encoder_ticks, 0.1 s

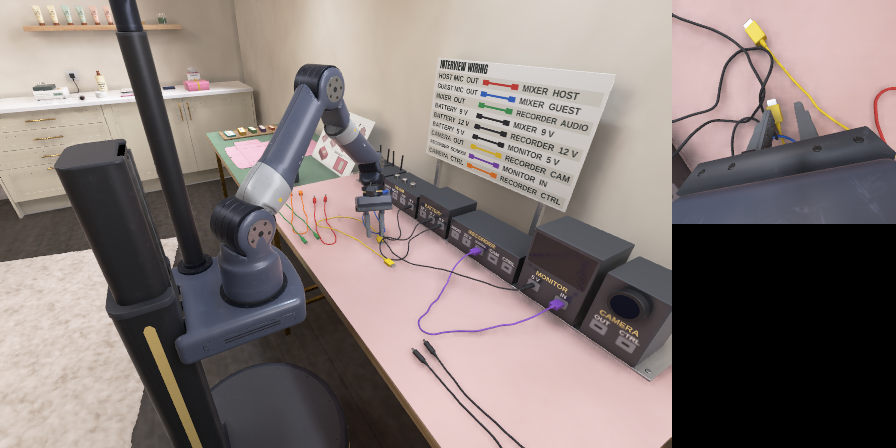R joints -23 50 83 -20 65 143, 479 102 851, -13 -40 -91, -95 31 0, 31. Torso joints 495. Base. Camera -42 -670 1429, 38 77 -51, 89 -45 -1
1786,2620,2988,1818,2792,3673,31,495,0,0,2048

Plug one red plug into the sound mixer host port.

1797,2641,2965,1814,2790,3664,32,495,0,0,2048
